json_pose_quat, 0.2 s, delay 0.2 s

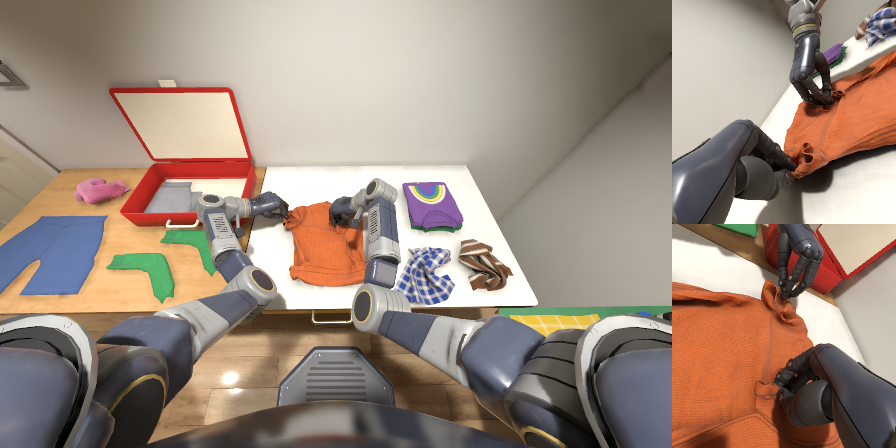R 568 -13 778, 0 0 -100, 49 87 0, 0, tips 16 51 119, 25 57 125, 3 54 125, -13 51 122, -28 53 109. L 591 184 798, 22 -37 -91, -45 78 -42, 0, tips 13 -45 123, 22 -51 126, 4 -48 125, -12 -47 122, -27 -49 109. Base. Head 0 54. Camera 107 1 1430, 58 0 -81, 0 -100 0
{"right": {"position": [0.568, -0.013, 0.778], "rotation": [0.001, 0.255, 0.967, 0.001], "gripper": 0.000, "thumb": [0.016, 0.051, 0.119], "index": [0.025, 0.057, 0.125], "middle": [0.003, 0.054, 0.125], "ring": [-0.013, 0.051, 0.122], "little": [-0.028, 0.053, 0.109]}, "left": {"position": [0.591, 0.184, 0.798], "rotation": [0.058, -0.253, 0.943, -0.209], "gripper": 0.000, "thumb": [0.013, -0.045, 0.123], "index": [0.022, -0.051, 0.126], "middle": [0.004, -0.048, 0.125], "ring": [-0.012, -0.047, 0.122], "little": [-0.027, -0.049, 0.109]}, "base": [0.000, 0.000, 0.000], "head": [0.001, 0.950]}

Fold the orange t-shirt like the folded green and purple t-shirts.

{"right": {"position": [0.570, -0.023, 0.801], "thumb": [0.020, 0.074, 0.106], "index": [0.020, 0.038, 0.118], "middle": [0.005, 0.045, 0.120], "ring": [-0.013, 0.050, 0.122], "little": [-0.028, 0.051, 0.109]}, "left": {"thumb": [0.020, -0.079, 0.103], "index": [0.018, -0.028, 0.114], "middle": [0.005, -0.039, 0.120]}, "head": [0.003, 0.950]}
